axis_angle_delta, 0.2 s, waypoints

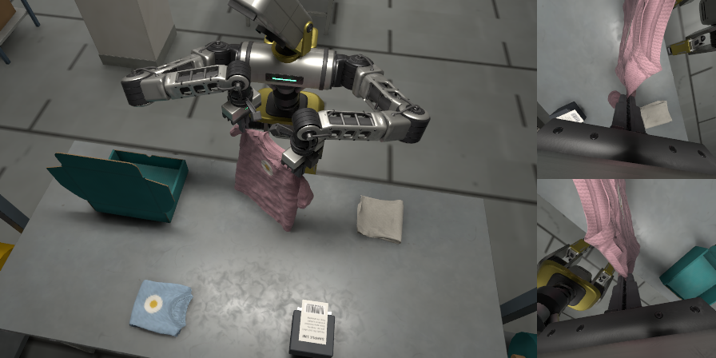R 267 -103 315, -2 0 -100, 80 -61 -2, 2. L 404 83 315, -2 -1 -100, -79 61 1, 3. Base. Camera 1004 83 1207, -53 -8 -84, -15 99 0

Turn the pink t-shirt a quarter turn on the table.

right position: -0.4 -0.8 1.0; rotation: -0.05 0.11 0.99 6.0; gripper: 0.5
left position: -2.6 0.7 1.0; rotation: 0.06 0.14 0.99 6.6; gripper: 0.4
base: 0.0 0.0 0.0
